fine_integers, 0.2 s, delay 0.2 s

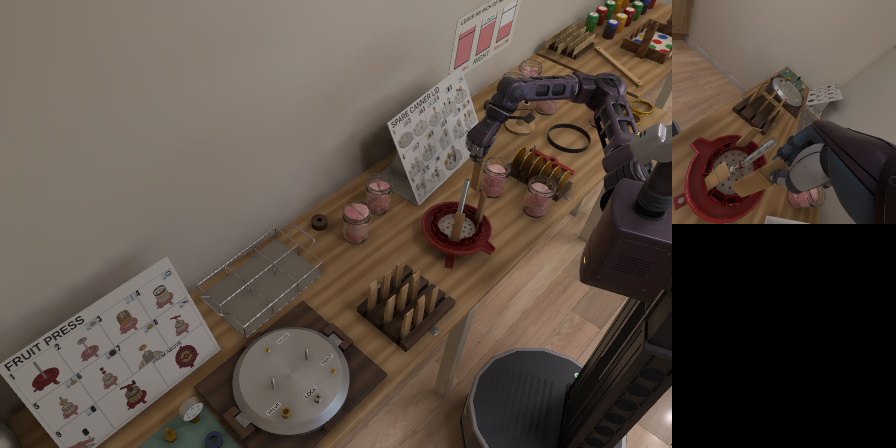R 436 -240 285, 1 1 -100, 42 91 1, 3, tips 13 30 105, 20 47 106, 5 46 106, -8 34 51, -18 33 47. Base. Camera 341 1029 1331, 26 -62 -74, -92 -39 0
43568,-24015,28534,6819,30571,179,350,1314,3037,10482,1967,4724,10566,539,4569,10608,-836,3436,5127,-1792,3297,4657,0,0,0

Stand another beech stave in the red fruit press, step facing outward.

42525,-24097,21215,6115,30826,32,0,1277,3719,10330,1944,4468,10485,510,4190,10444,-849,3450,5110,-1764,3295,4650,1,-11,-1
